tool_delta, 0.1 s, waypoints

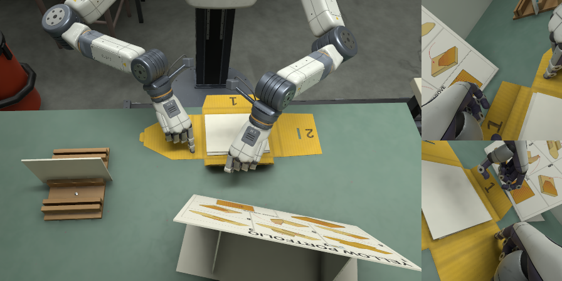R -58 822 500, -1 100 -1, 57 0 -82, 73, tips 14 -12 123, 15 107 123, 6 44 74, -10 40 67, -21 39 60. L 101 791 406, 2 100 3, 54 -3 84, 28, tips 16 -16 107, 17 -73 105, 6 -43 74, -10 -40 66, -21 -39 60. Camera 832, 3 86 51, 100 -3 0

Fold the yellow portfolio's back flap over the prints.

R499500521499501500486t506518504i500504498m500500500r500500500l500500500 L496498506498500500501t499500500i499499504m500500500r500500500l500500501
